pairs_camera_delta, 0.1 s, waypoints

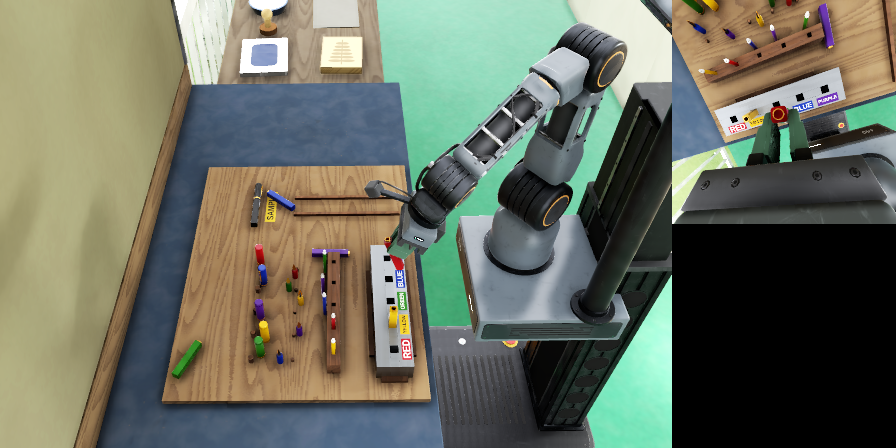R 119 41 1185, -37 58 72, 16 -73 67, 14. Base. Camera 1088, -1 -68 -73

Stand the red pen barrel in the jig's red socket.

position x=+1 y=+26 z=-20 rotation rx=+0.2 ry=-5.7 rz=+1.9 grip=-4 | base forward=+0 left=+0 turn_left=+0.0
